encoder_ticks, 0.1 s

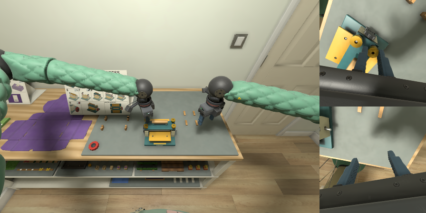R joints 69 62 -76 135 -101 93 46, 545 -241 169, 0 0 -100, 44 -90 0, 65. L joints 95 38 -110 126 83 -74 -161, 581 71 135, 1 0 -100, 93 37 0, 22. Torso joints 708. Base. Camera 144 -2 669, 71 0 -71, 0 -100 0
2828,2749,1181,3580,897,3109,2566,65,3133,2486,800,3482,2990,1206,222,22,708,0,0,2048

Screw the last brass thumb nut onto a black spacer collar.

2828,2749,1181,3580,896,3109,2566,65,3121,2489,811,3482,2991,1196,411,37,708,0,0,2048
